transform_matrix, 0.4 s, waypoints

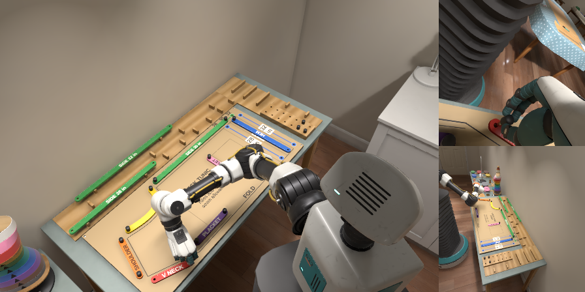R 285 -321 55, -1 3 -100, -18 98 3, 8, tips 14 35 124, 24 58 125, 6 57 125, -10 43 56, -22 42 50. Base. Camera 386 242 1248, -23 -62 -75, -94 35 0
matrix: -0.983 -0.182 -0.007 0.285 -0.182 0.983 0.031 -0.321 0.001 0.032 -0.999 0.055; gripper: 0.008; thumb: 0.014 0.035 0.124; index: 0.024 0.058 0.125; middle: 0.006 0.057 0.125; ring: -0.010 0.043 0.056; little: -0.022 0.042 0.050
base: 0.000 0.000 0.000

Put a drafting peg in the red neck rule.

matrix: -0.983 -0.182 -0.007 0.285 -0.182 0.983 0.031 -0.320 0.001 0.032 -1.000 0.044; gripper: 0.000; thumb: 0.015 0.045 0.121; index: 0.022 0.054 0.123; middle: 0.006 0.053 0.123; little: -0.021 0.042 0.050
